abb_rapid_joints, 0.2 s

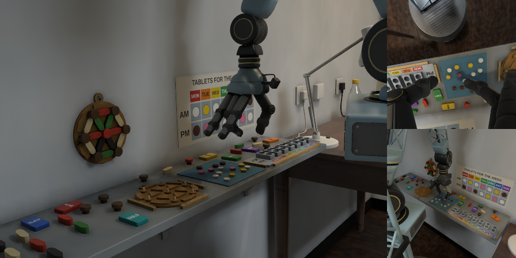R joints 38 15 21 143 -10 24 -65, 428 -113 118, 0 3 -100, 54 84 2, 56, tips 0 -42 167, 30 122 159, 0 37 166, -30 122 159. Torso joints 490. Camera 169 947 340, 37 -91 -19, -93 -37 -4
MoveAbsJ [37.5,15.4,21.0,142.5,-9.7,23.7,-65.4], vmax, fine, tool0;
g_MoveTo 55.6;
Set_thumb [0.0,-41.7,166.9];
Set_index [30.3,122.2,159.3];
Set_middle [0.0,37.1,165.8];
Set_ring [-30.3,122.2,159.3];
Set_torso [489.6];

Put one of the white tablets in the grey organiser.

MoveAbsJ [36.1,17.2,18.5,143.0,-8.3,20.3,-59.1], vmax, fine, tool0;
g_MoveTo 38.6;
Set_thumb [0.0,-32.7,158.3];
Set_index [30.3,125.0,156.6];
Set_middle [0.0,27.7,160.0];
Set_ring [-30.3,125.0,156.6];
